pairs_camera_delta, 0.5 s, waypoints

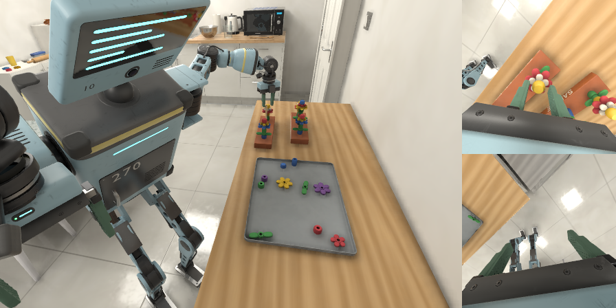R -225 140 311, 5 81 58, -64 47 -61, 110. L 200 -273 1256, 5 81 58, 95 -21 22, 38. Base. Camera 1429, -5 -81 -58

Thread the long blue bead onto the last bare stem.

L: position x=+0 y=-53 z=-68 rotation rx=-5.0 ry=+3.5 rz=+0.2 grip=-3
